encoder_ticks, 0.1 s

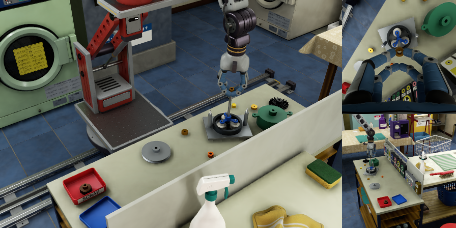R joints -1 56 91 0 33 -44, 792 17 186, 0 0 -100, 70 71 0, 14, tips 18 -13 147, 18 16 146, -18 6 143, -18 -5 143. Torso joints 565. Base. Camera 1548 -766 911, -65 45 -61, 57 82 0
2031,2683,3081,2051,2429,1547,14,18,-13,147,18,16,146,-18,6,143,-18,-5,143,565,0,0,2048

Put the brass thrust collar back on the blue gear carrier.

2031,2690,3080,2051,2423,1547,0,18,4,138,18,-10,134,-18,-10,135,-18,10,135,565,0,0,2048
